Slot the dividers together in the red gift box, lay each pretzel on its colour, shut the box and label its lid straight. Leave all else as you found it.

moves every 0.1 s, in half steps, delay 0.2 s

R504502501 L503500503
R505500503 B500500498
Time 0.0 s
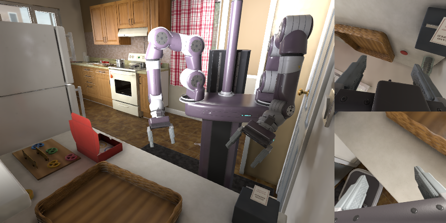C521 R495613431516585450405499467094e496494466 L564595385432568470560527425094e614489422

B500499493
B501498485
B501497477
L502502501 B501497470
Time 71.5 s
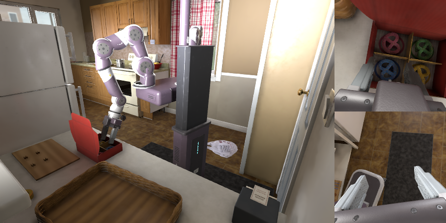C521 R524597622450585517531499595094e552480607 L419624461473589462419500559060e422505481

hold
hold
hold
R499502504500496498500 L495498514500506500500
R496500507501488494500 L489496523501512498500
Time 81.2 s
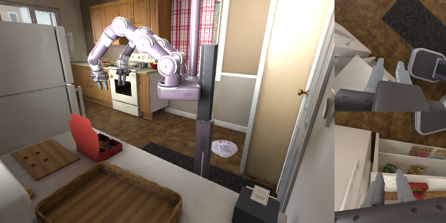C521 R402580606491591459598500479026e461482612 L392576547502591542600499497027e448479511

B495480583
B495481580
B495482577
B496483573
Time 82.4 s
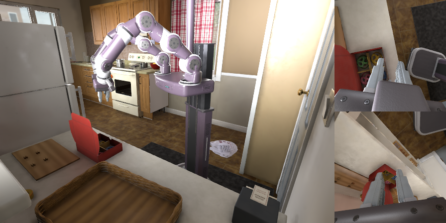C521 R390579540517591461591500541026e435478578 L416576487476591535583500556027e486475488

R497506503 B500497512
L501500506 B501498506
B504494510
B509487522
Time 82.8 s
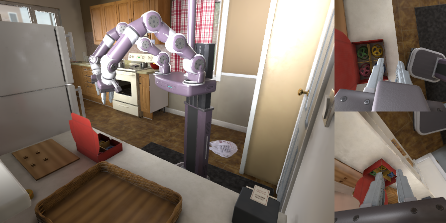C521 R390580534520591463589500546026e434478575 L418576482475591534580499560027e488476488

L503500503502500501500 B516478538
B522471552
L495504505 B527465563
B530461570
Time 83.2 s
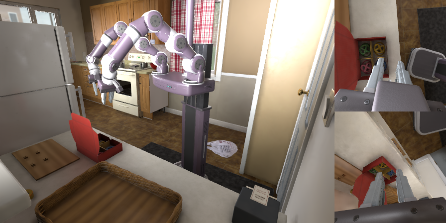C521 R388579528521591464586500551026e428478572 L419575478472590532576500565027e487476488

B532458574
B532459574
B531461571
B527466563
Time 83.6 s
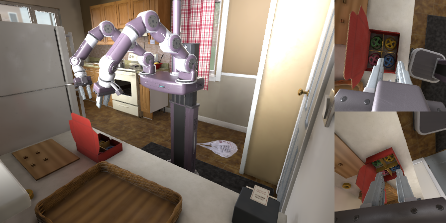C521 R377580507528591469574500567026e409478557 L418576464467590527562499579027e483476486

B522471552
B516478539
B510486524
hold
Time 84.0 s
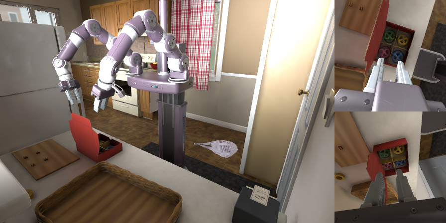C521 R372580485534591474561500579026e394478541 L419576450463591520546499589027e480476485

hold
hold
hold
hold
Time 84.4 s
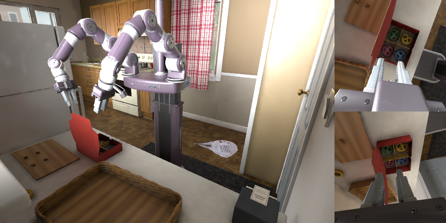C521 R372580480535591476557500582026e391478537 L421576447462590518542499591027e480475484

hold
hold
hold
R501506489497500497500 L495498503503504505500
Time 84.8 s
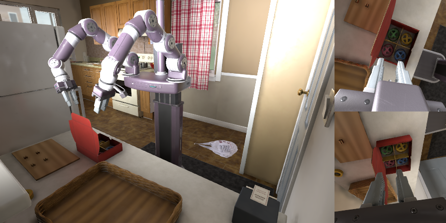C521 R372580480535591476557500582026e391478537 L421576447462591519542499591027e480476484

R497518470494502493497 L483498498504508509497
R496544450493502489500 L468502494510514516500
R500566442492502485500 L456510496516518523500
R508580457493502489500 L449522502518520524500
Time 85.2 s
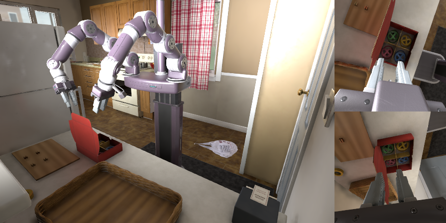C521 R371581477537589475558500582023e390482535 L419576447460589521545499589024e479477483

R511580479495502495500 L451536510518518524500
R513564495 L468552520512512516500
R516546504 L487566530508504506500
R515526509 L500562533
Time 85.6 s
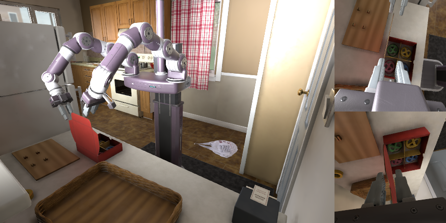C521 R371596467543586471558498581023e385498528 L408579444450579536556498583024e475491475

L506552532506500499500
L511534526
L516522525
hold
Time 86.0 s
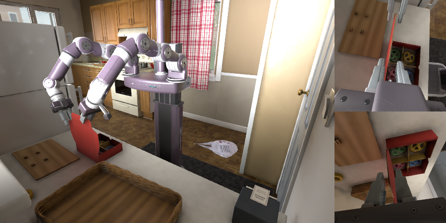C521 R371602466542586470559500581023e384502526 L403589446448577538559499581024e471500473

R516506515501500496496 L521514526505500497496
hold
hold
R518506514503500497496 L519514528507500496496
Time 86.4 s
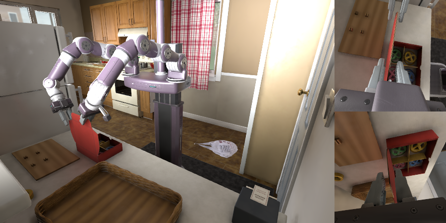C521 R371602466542586470559500581023e384502526 L403589445448577538558500581023e471501473

hold
R518504514501500498496 L519514528507500496496
hold
R516506515501500496497 L519516528507500496497
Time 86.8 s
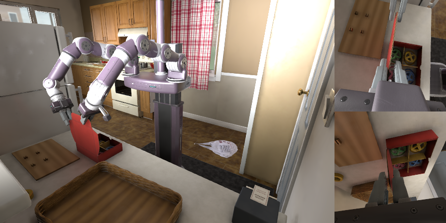C521 R371602466542586470559500581011e384502526 L403589445448577538559500581012e471501473

hold
R516506515503500497497 L521516526507500496497
hold
hold
